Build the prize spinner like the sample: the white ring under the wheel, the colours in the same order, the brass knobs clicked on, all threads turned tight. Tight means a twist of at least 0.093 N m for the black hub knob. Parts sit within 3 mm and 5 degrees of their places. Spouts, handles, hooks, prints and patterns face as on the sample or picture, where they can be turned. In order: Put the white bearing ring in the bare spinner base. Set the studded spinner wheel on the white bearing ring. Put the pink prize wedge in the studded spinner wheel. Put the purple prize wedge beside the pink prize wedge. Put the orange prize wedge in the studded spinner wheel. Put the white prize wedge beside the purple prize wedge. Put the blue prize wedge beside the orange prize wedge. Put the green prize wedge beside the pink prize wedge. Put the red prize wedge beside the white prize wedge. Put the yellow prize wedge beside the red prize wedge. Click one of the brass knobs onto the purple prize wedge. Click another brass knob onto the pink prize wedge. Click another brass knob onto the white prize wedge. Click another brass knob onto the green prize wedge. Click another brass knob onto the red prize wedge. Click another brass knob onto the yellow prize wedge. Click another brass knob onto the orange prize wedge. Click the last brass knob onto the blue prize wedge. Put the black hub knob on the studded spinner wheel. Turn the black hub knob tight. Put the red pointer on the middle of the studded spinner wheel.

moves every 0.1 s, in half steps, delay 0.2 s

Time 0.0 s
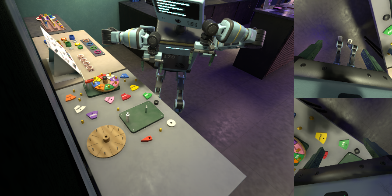C541 R513645486500600499599500487110e442601514 L585622473500600501401500514110e660583486

hold
B503501498
B512503495
B525507489
B537510484
B548513479
B555514476
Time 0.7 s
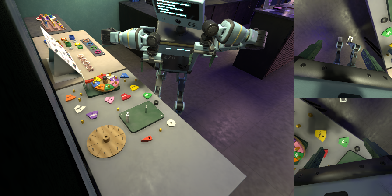C541 R512644478500600499599500484110e441601509 L583622464500600500401500517110e658583473

B560515474
B562516473
B561516473
B557515475
B552513477
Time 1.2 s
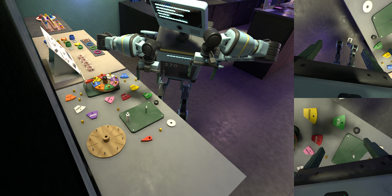C541 R505645451500600499597500475110e438601488 L575623429500600501403500526110e650583432

B544511481
B534509485
B522506490
B509503496
hold
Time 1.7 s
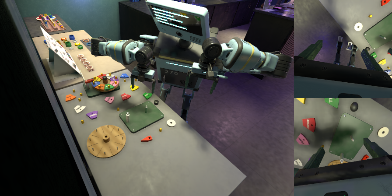C541 R499645432500600500595500468110e435601475 L567623406500600501405500532110e643583405

hold
hold
hold
hold
hold
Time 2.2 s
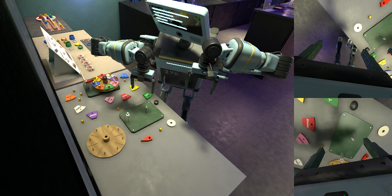C541 R499645433500600499595500468110e435601475 L567622407500600501405500532110e643583405

hold
R508494496 L503492497
R517492489500498500460 L511484493
R538510478500496500460 L530484481
R558536466500494500460 L552490468
R572554456500492500473 L570498456
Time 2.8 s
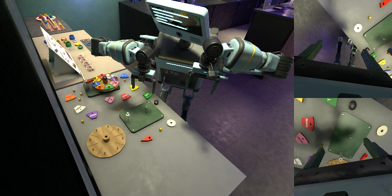C541 R502644431500600499595500469099e438600470 L569620406500600501405500532110e645583405

R577560454500490500500e560518431 L580504451e566524516
R580562453500490500500e566520433 L583508450e568528519
R579562455500490500500e569526436 L583506450e563526521
R579562455501490498500e569530440 L583506450
R577562454499490497500 L583506450
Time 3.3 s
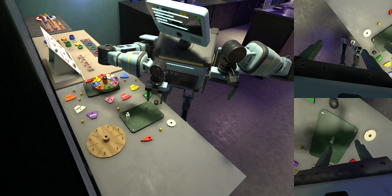C541 R522659420500600500597500477065e454606452 L589621393500600501405500532110e662590409

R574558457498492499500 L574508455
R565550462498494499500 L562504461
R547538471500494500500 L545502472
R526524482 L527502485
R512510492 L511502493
